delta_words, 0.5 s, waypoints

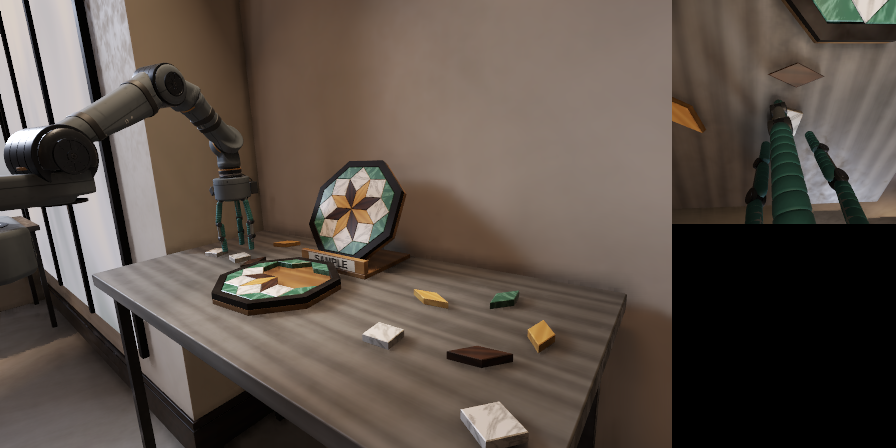R -304 270 1068, 0 100 0, 8 0 -100, 71. Base. Camera 317, -1 21 98, 100 6 0

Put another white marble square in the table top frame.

R right 2 down 23 near 2 tipaway 0
